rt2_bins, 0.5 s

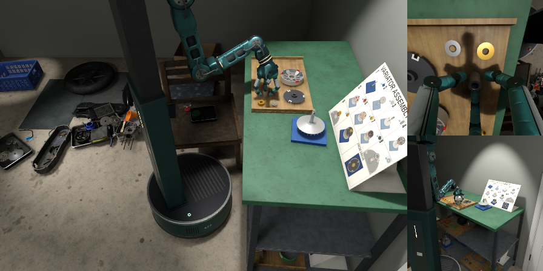R 412 -120 42, 0 0 -100, -48 87 0, 39, tips 0 -28 152, 24 14 152, -25 14 152. Base. Camera -290 -1075 964, 25 65 -72, 91 -42 -6

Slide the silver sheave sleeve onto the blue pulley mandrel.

0 128 128 128 128 128 128 213 128 134 128 123 125 128 133 125 128 128 128 128
